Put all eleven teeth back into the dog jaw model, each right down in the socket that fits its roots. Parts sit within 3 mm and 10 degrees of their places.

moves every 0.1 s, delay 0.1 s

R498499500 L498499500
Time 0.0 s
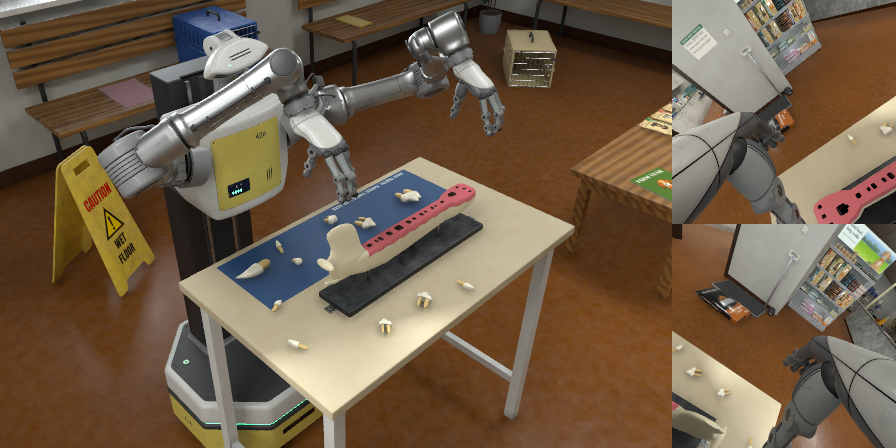C535 R488669528500600500569500428104t509490633i525612635m507613635r489613631e396648509 L574680617500600500431500572103t509510633i525388635m507387635r489387631e557685705

R498498500 L498497500
R498494500e501496500 L498494500e501496498
R499489500e501490499 L498488500e501490498
R498483500e501485499 L498483501e501485499
R498479501e502482500 L498479501e501481498
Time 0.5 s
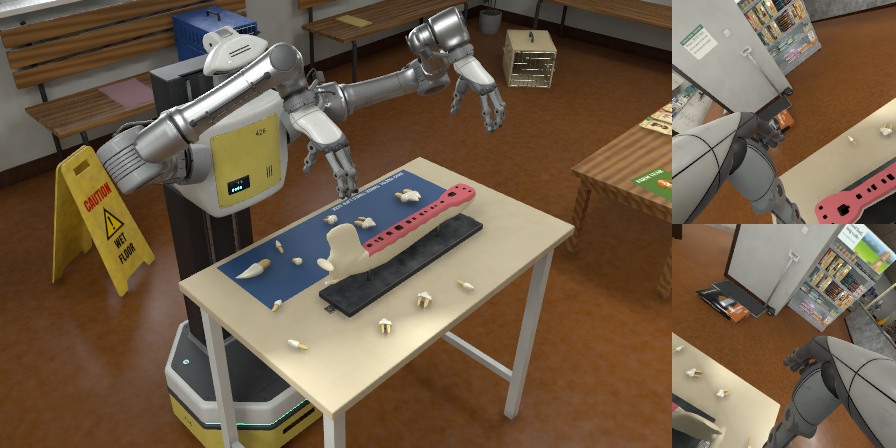C535 R488666527500600500569500428104t509490633i525612635m507613635r489613631e396645510 L574676617500600500431500572103t509510633i525388635m507387635r489387631e557683704

R498475501e502480501 L498475500e501479495
R498476500e502480501 L499475500e502480495
R498478500e501481500 L499478500e501481496
R499480500e502482499 L498479500e501482497
R499479500e502481499 L498479500e501481498
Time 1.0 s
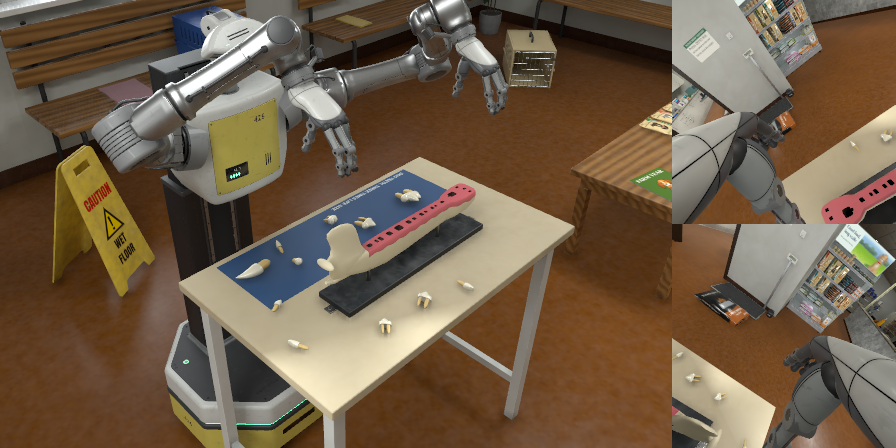C535 R488653528500600500570500428104t509490633i525612635m507613635r489613631e396634510 L574664617500600500431500572103t509510633i525388635m507387635r489387631e557671704

R498479500e501480499 L498478500e501480498
R498478500e501480500 L498478501e501479498
R498479500e501481500 L498479500e501481498
R498481500e501482499 L499480500e501482498
R498480500e501481499 L499479500e501481498
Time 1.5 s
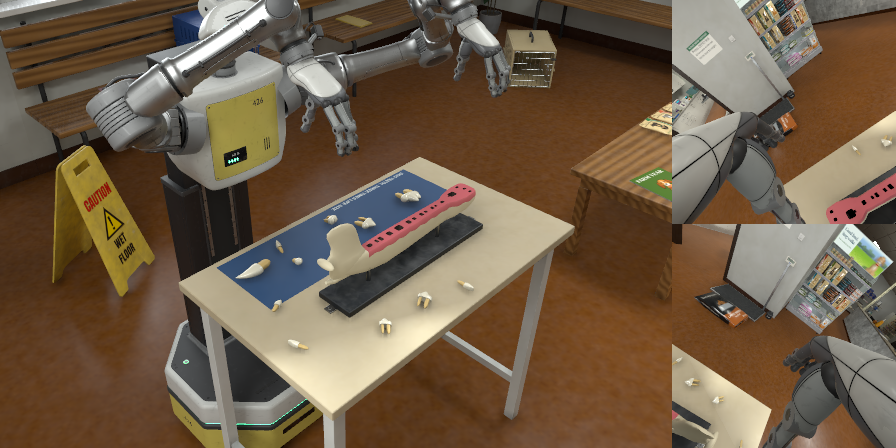C535 R488642527500600500570500428104t509490633i525612635m507613635r489613631e397623510 L574653617500600500431500572103t509510633i525388635m507387635r489387631e557660704

R498478500e501480499 L498478500e501480498
R498478501e501480500 L498478500e501480498
R498479501e501481500 L498478501e501481497
R498480500e501482499 L498480501e501482497
R498479500e501481499 L498479500e501481498
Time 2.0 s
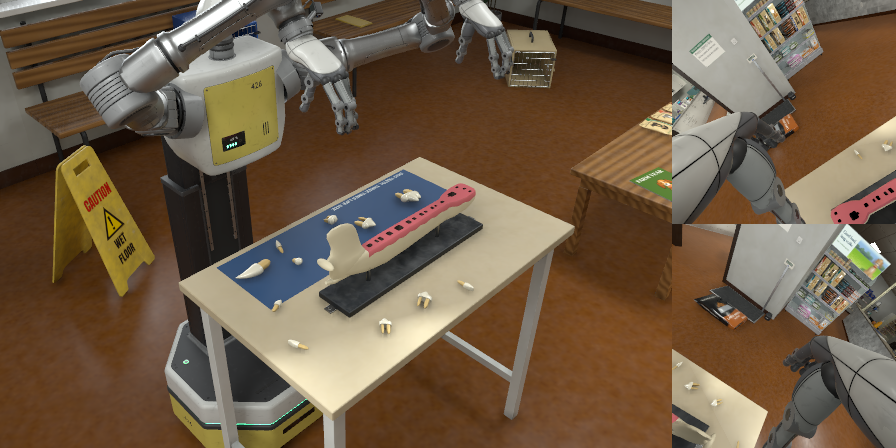C535 R488631528500600500569500428104t509490633i525612635m507613635r489613631e396612510 L574642617500600500431500572103t509510633i525388635m507387635r489387631e557649704

R498479500e501481499 L498479500e501480498
R498479500e501481499 L498478500e501480497
R498479500e501481499 L498478500e501480497
R498480500e501481499 L498479500e501481498
R498483500e501482499 L498482500e501482499
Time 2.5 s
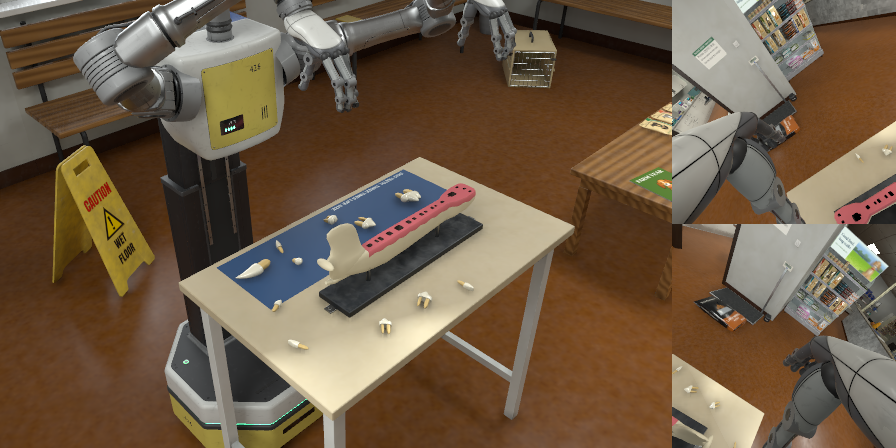C535 R488620527500600500570500428104t509490633i525612635m507613635r489613631e396601510 L574631617500600500431500572103t509510633i525388635m507387635r489387631e557638704

R498487500e501486498 L498487500e501487500
R498493500e501493499 L498493501e501494499
Le501499497
hold
hold
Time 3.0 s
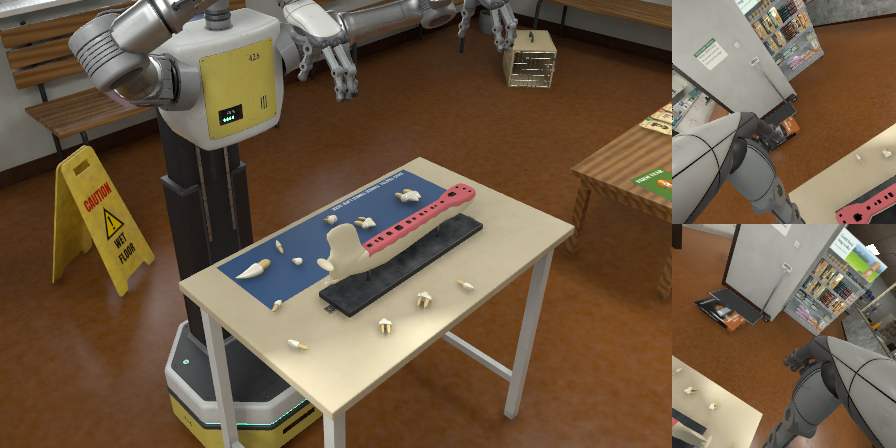C535 R488616527500600500569500428104t509490633i525612635m507613635r489613631e396594509 L574627617500600500430500572103t509510633i525388635m507387635r489387631e557632705

hold
hold
B498503500
B494513500
B487526500
L501499506 B481538500
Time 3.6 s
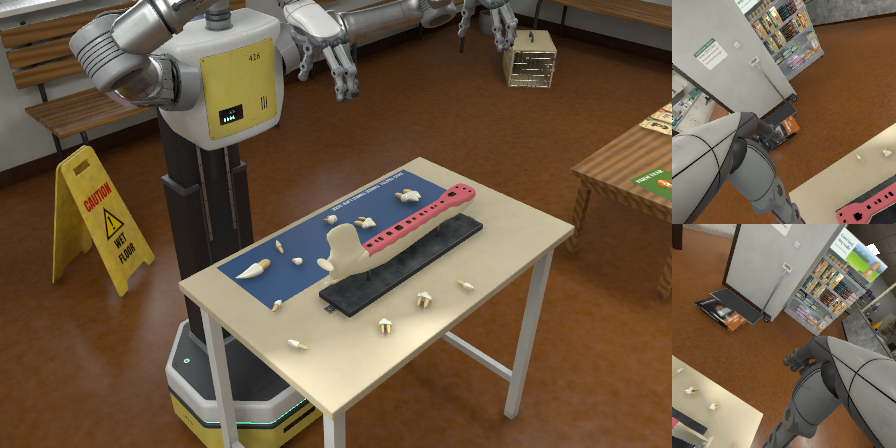C535 R488616528500600501570501428104t509490633i525612635m507613635r489613631e397594512 L575627618500600501430500572103t509510633i525388635m507387635r489387631e557632707

B477546501
B474551501
B474551500
R498500497 B477547500
B481538500
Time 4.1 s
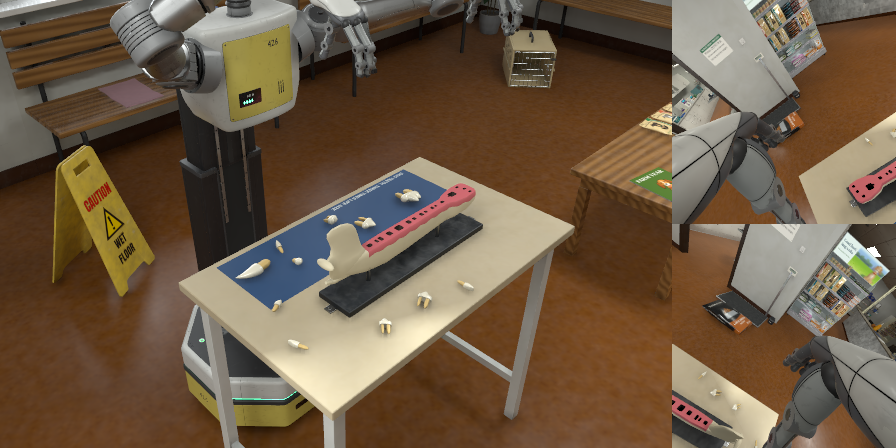C535 R498615557500600500570500428104t509490633i525612635m507613635r489613631e406594538 L585627647500600500430500572103t509510633i525388635m507387635r489387631e566632733

B486527500
B493514500
hold
hold
hold
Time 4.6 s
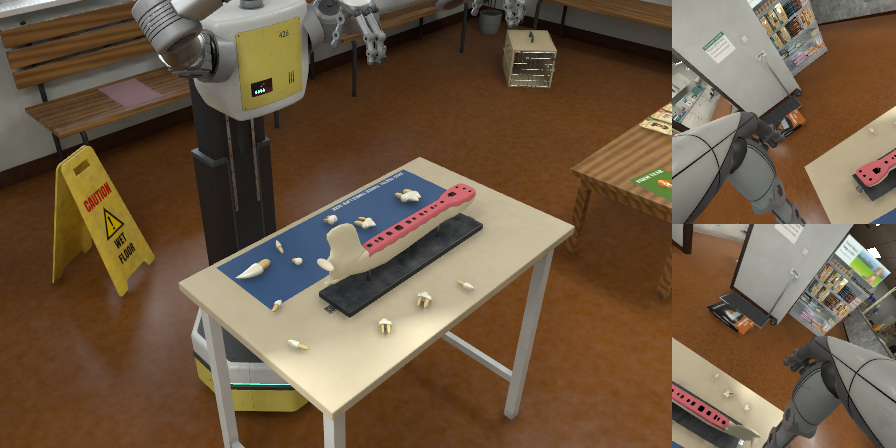C535 R502615569500600500570500428104t509490633i525612635m507613635r489613631e410595550 L589627659500600500430500572103t509510633i525388635m507387635r489387631e571632745

hold
hold
hold
hold
hold
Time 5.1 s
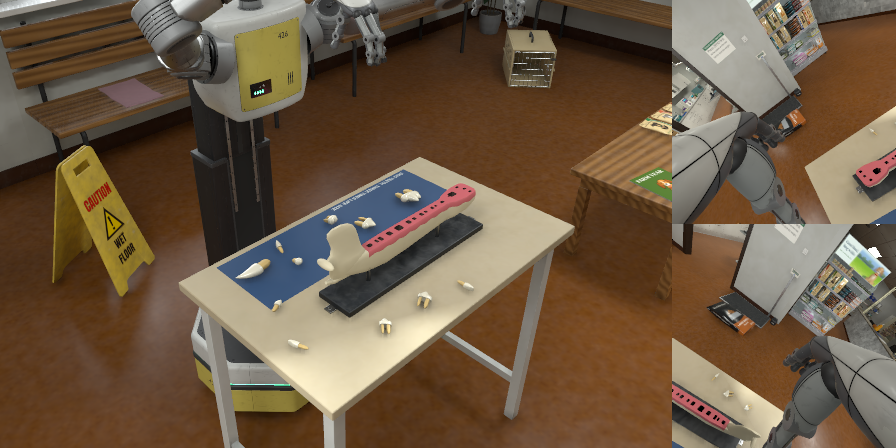C535 R502615569500600500570500428104t509490633i525612635m507613635r489613631e411594551 L589627659500600500430500572103t509510633i525388635m507387635r489387631e571632746

hold
R498500501
R500501505503500498500
R503505509507501496500
R504509512511503495500e501509495
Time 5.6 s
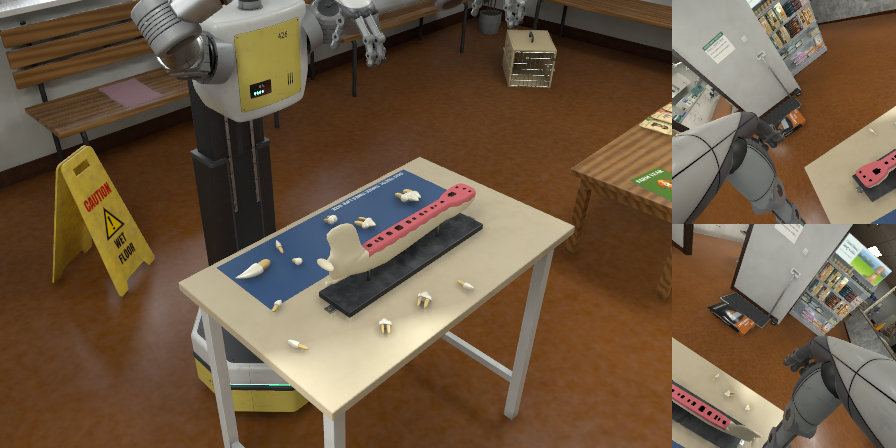C535 R502616569501600502570501428104t509490633i525612635m507613635r489613631e411595550 L589627658500600500430500572103t509510633i525388635m507387635r489387631e571632746

R506512516515504494500e501510495 L498499500
R508513520520505492500e499515493
R508514525526507491500e498519491
R508513529531509491500e496522489
R508510532536512491500e496525489
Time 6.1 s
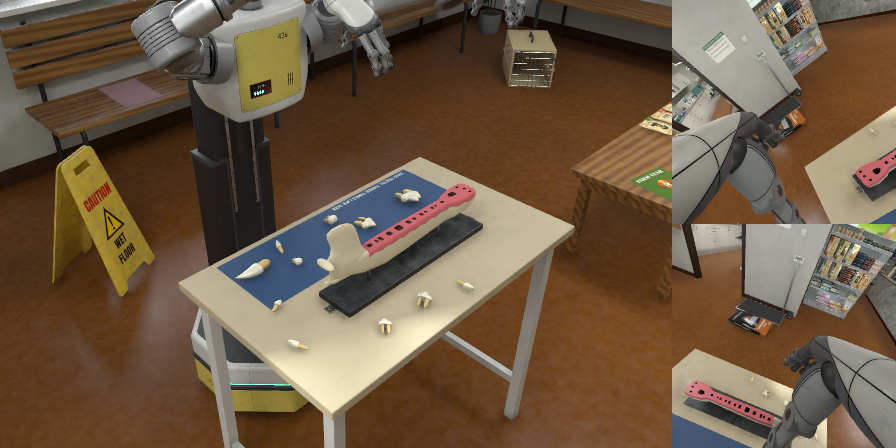C535 R508622581514593533564517425104t509490633i525612635m506613635r489613631e410601547 L589627658500600500430500572103t509510633i525388635m507387635r489387631e571632746

R507505534542515493500e495529488
R505500533547517495500e493532488
R504494529552520498500e491533489
R503489523557522503500e490534490
R502484515561523507500
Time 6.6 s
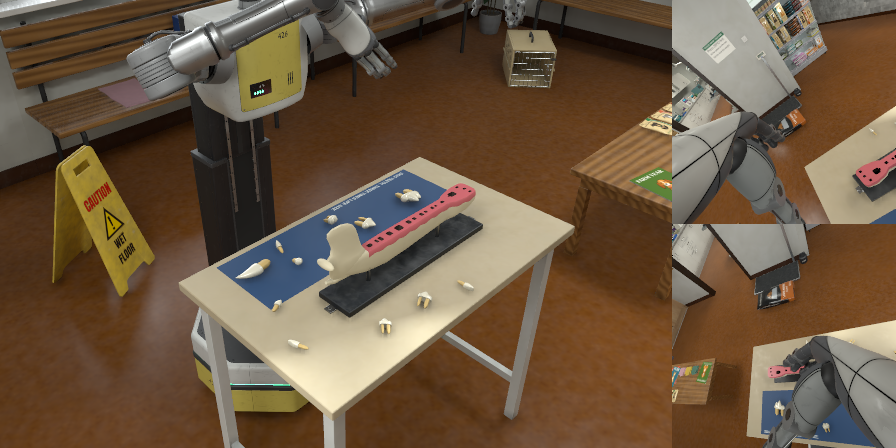C535 R513623600540543581546567442104t509490633i525612635m506613635r489613631e406615541 L589627658500600500430500572103t509510633i525388635m507387635r489387631e571632746

R502482505564524512500
R502483493567524516500
R503487481570523520500
R503493471572522523500
R502501463573521525500
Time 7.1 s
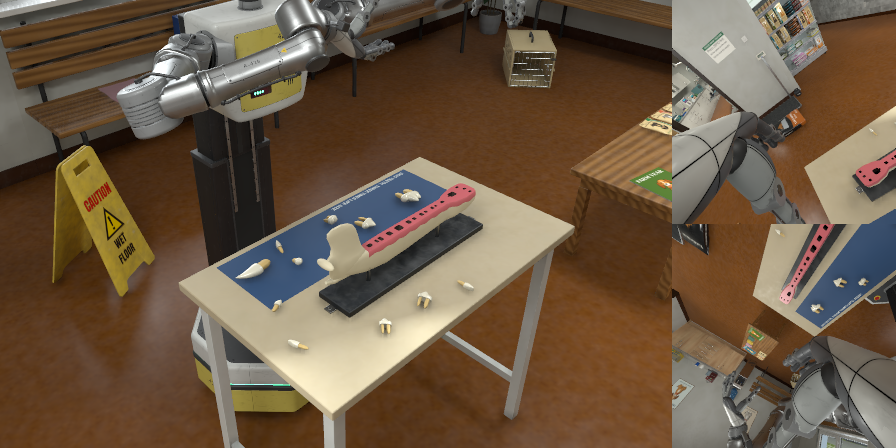C535 R517611600576467556514592536104t509490633i525612635m506613635r489613631e399633537 L589627658500600500430500572103t509510633i525388635m507387635r489387631e571632746

R501511457573519527500
R500521454573517527500
R498531453573516526500
R495540455572515525500
R492547459569515524500
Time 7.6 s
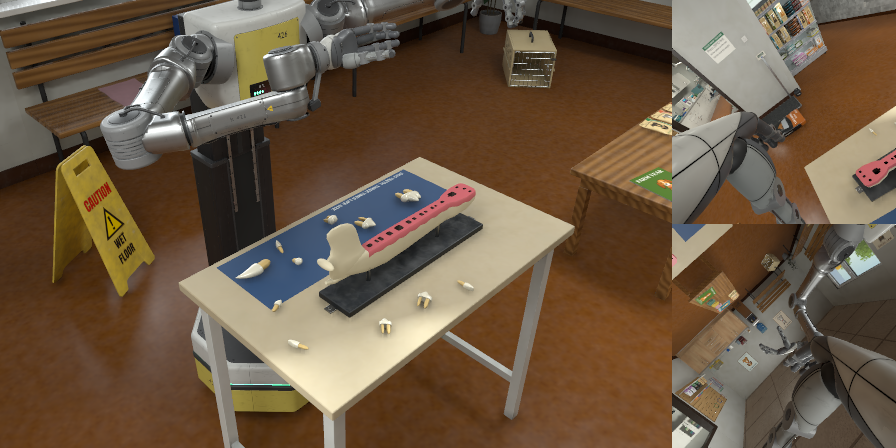C535 R520620574598493484515491598104t509490633i525612635m506613635r489613631e387650537 L589627658500600500430500572103t509510633i525388635m507387635r489387631e571632746

R490551465566515523500
R488553470562515521500e481524507
R486554475558516518500e482522508
R484552481552516516500e482519508
R483550486547515515500e484516508
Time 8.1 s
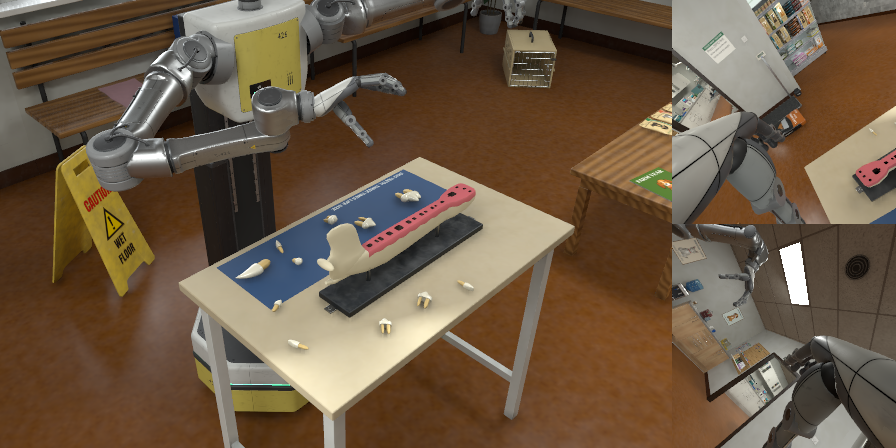C535 R514650556582556491556421525104t509490633i525612635m506613635r489613631e375664541 L589627658500600500430500572103t509510633i525388635m507387635r489387631e571632746

R483546490541514514500
R484540493535513512500
R485534496529512511500
R487528498523510509500
R490520499516507506500
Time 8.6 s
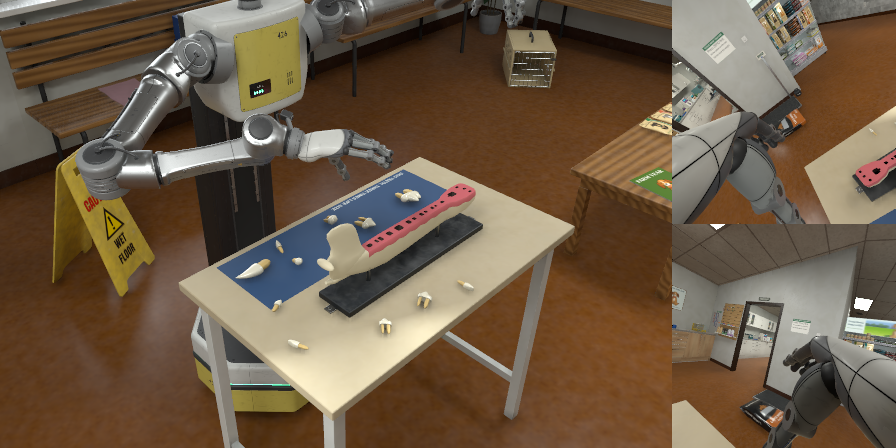C535 R506674551567571521571445456104t509490633i525612635m506613635r489613631e367670545 L589627658500600500430500572103t509510633i525388635m507387635r489387631e571632746

R494512500510505504500
R496505501
hold
hold
R500499500500500500500
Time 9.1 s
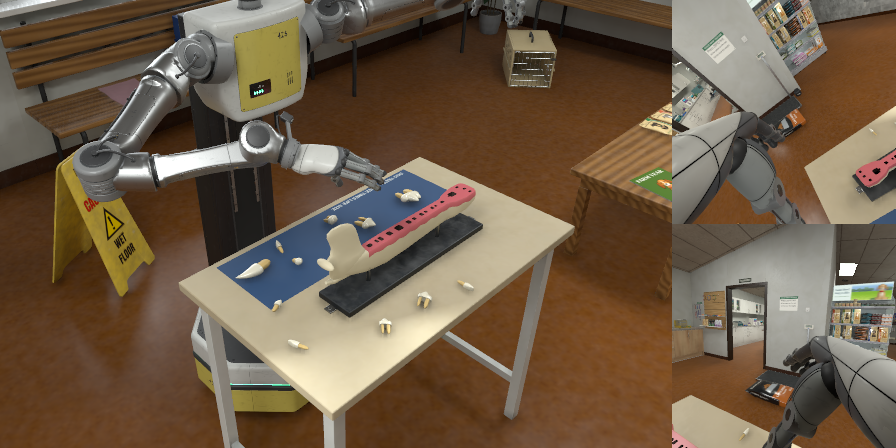C535 R503681551564571528570459442104t509490633i525612635m506613635r489613631e365672546 L589627658500600500430500572103t509510633i525388635m507387635r489387631e571632746

hold
R499499501m500499500
Ri497500500m499484499r500491501
Ri494500500m498457486r499460495
Ri493500500m500442462r500434467
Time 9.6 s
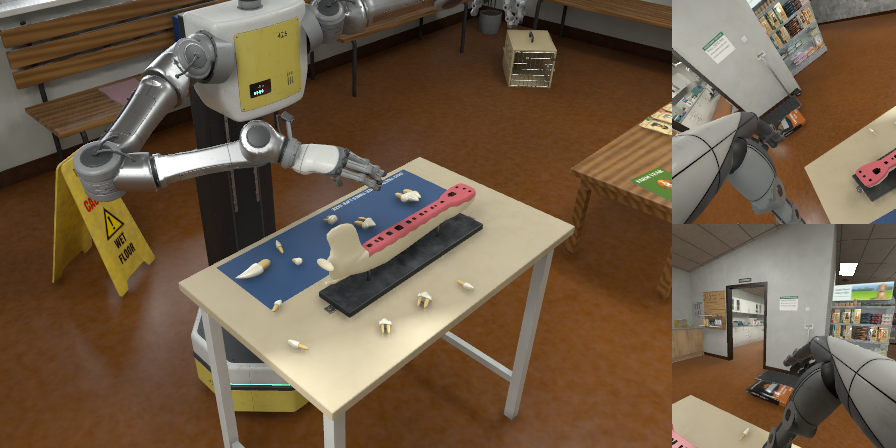C535 R503681551564571528571459442100t509490633i523612635m506601635r489606632e365672546 L589627658500600500430500572103t509510633i525388635m507387635r489387631e571632746

Ri495500500m502456450r500446446
Rm502481463r502476453
Rr501497474
Rm500499495
Rr500500496
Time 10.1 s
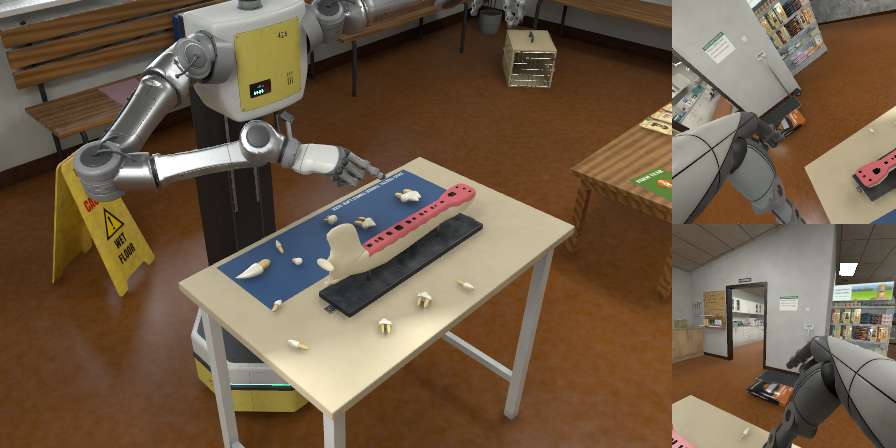C535 R503681551564571528571459442073t509490633i517612634m507547582r489543574e365672546 L589627658500600500430500572103t509510633i525388635m507387635r489387631e571632746

Rm500500499
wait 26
Li499500500m500503500
Li497500500m499521497r499514501
Li494500500m499551481r499542493
Li493500500m500558455r500564464
Lm501538452r501549446
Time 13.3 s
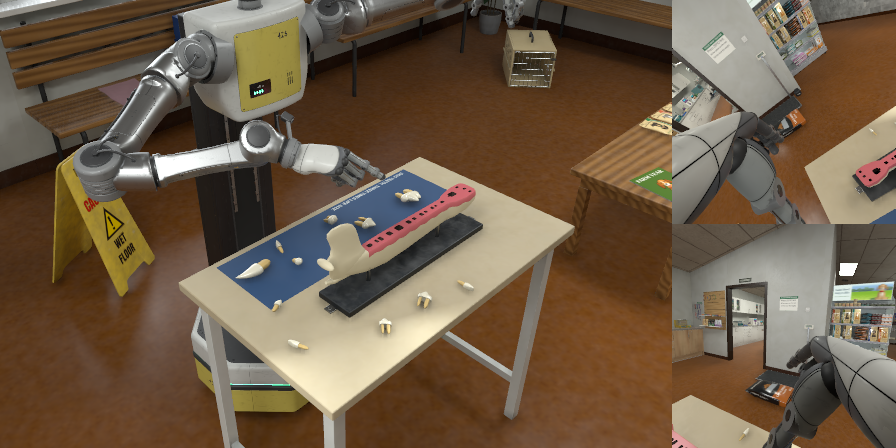C535 R503681551564571528571459442073t509490633i517612634m507547580r489543572e365672546 L589627658500600500430500572092t509510633i521388635m506415630r488407631e571632746

Lm501513468r502523456
Lm501501489
Lm500500496r501501493
Lr500499495
Lr500499496
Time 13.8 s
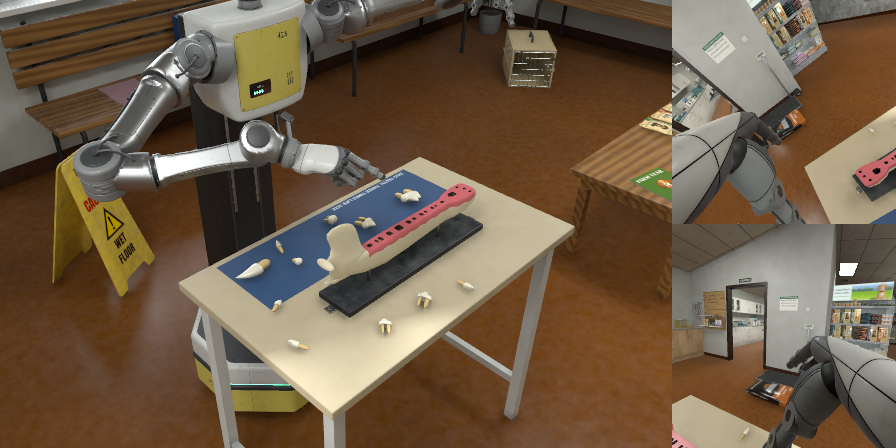C535 R503681551564571528571459442073t509490633i517612634m507547580r489543572e365672546 L589627658500600500430500572073t509510633i517389635m507453581r489457576e571632746

hold
hold
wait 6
R488505490t501505501i500493501 L498499499t501495501i500503501
R476513479t501508501i499489501 L498499496500501500500t501492501i499507501e500496498
R465524470501502500500t502510500i500488500 L497499494500502500500t502490500i500509500e500494497
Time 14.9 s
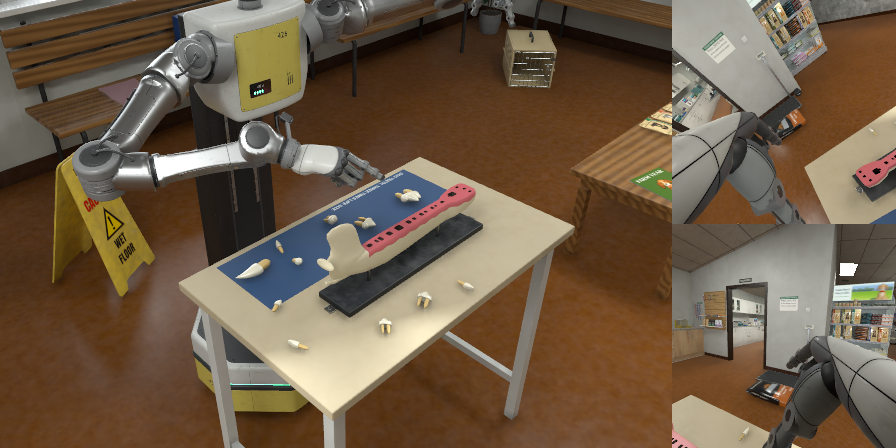C535 R501682550564571528571459442071t509491633i517610635m507547580r489543572e363671546 L589627658500600500430500572071t509509633i517390635m506453580r489456572e571632746

R458534466502505501500t502510500i500490500 L496498493500503500500t502490500i500510500e501496495
R457541466504514503500t502510499i500490496 L496499492500504500500t502490499i500509498e502499493
R460546468507523505500t502510496i500490493 L498499492500504500500t502490496i500510495
R463549471509529506500t503510492i500490490 L499499492499504500500t503490492i500510492
R466550473510533507500t503509490i500496495e495550528 L498499492499504499500t503491490i500509490
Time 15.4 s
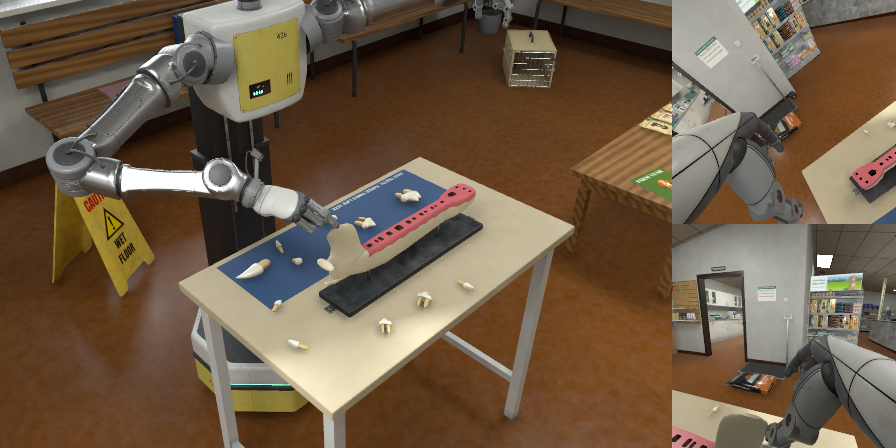C535 R481700531566573520559466427043t512509633i516589631m507547580r489543572e346677557 L588626654499600501435499576045t512491633i516408634m506453580r489456572e571630744

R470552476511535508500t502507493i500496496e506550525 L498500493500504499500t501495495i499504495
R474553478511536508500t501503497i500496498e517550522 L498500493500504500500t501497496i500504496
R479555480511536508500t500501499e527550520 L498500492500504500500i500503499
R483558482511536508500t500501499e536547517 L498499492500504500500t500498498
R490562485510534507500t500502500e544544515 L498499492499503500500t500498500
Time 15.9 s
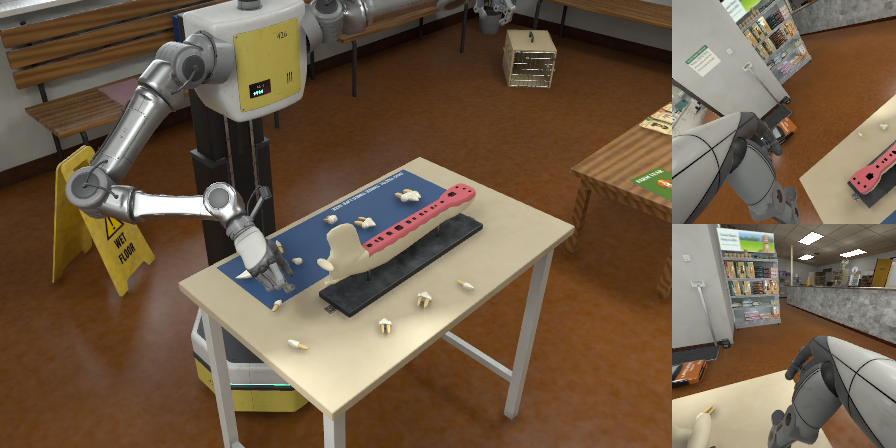C535 R465729516560580495506489401029t514518623i517581624m507547580r489543572e349703570 L587627649500600501441500581030t514482622i516418624m506453580r489456572e573631739

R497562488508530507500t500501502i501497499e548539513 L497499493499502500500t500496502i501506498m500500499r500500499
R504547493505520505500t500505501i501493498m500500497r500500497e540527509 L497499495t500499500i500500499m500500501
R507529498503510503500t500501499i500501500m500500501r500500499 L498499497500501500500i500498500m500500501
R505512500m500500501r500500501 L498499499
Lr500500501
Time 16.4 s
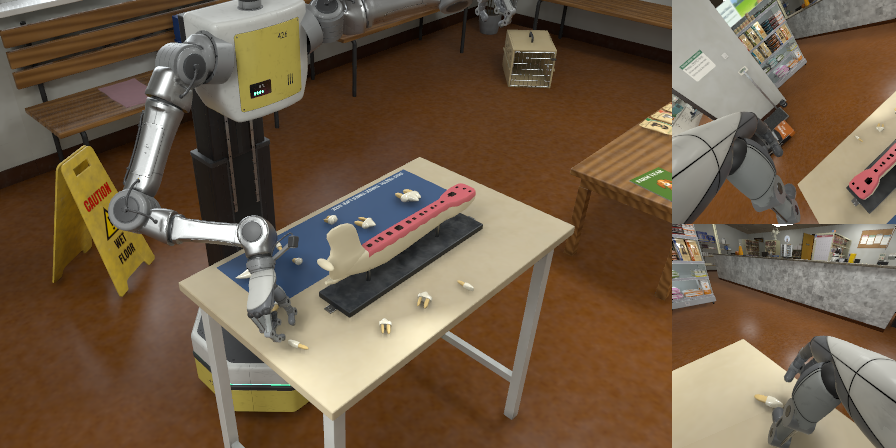C535 R463757510547586483464501407023t515522623i517576622m507547579r489543570e366719577 L587627645500600500444500583027t515479622i517420623m506453580r489456571e574631736

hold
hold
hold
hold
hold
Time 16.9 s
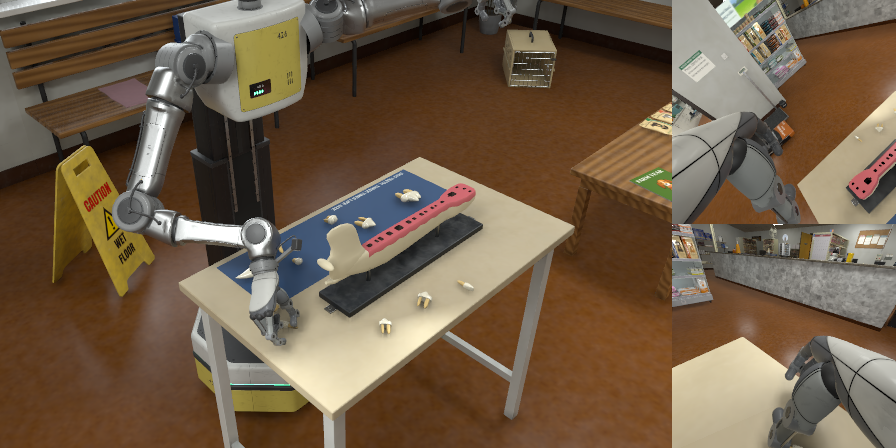C535 R464758510547587483464501407027t515521622i517581623m507547580r489543572e368720577 L586626645500600500444500583028t515480622i517419623m506453581r489456572e574631735

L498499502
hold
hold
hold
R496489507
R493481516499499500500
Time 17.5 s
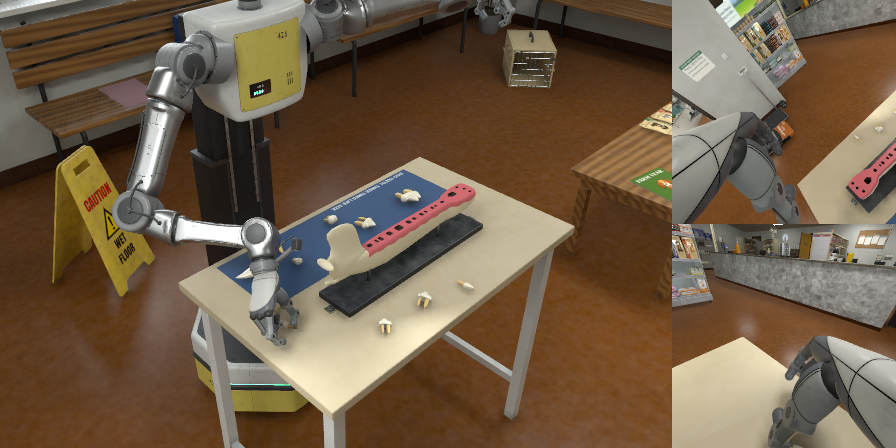C535 R464758510547587483464501407027t515521622i517581623m507547580r489543572e368720577 L586626645500600500444500583028t515480622i517419623m506453581r489456572e574631736

R488487529499498500500
R484498537500497500500e478502515
R486510531e482503515
R492517519
R497512509500499500500
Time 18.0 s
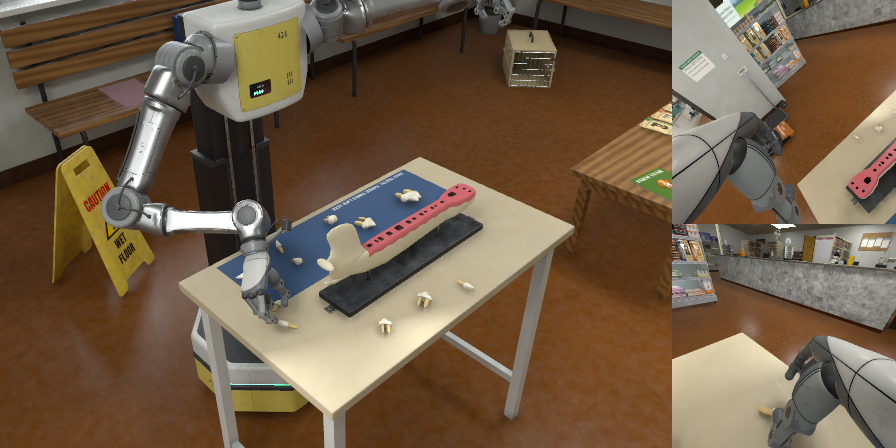C535 R458755524547587483466500406027t515521622i517581623m507547580r489543572e358721583 L586626645500600500444500583028t515480622i517419623m506453581r489456572e574631736

hold
R499500501
hold
hold
hold
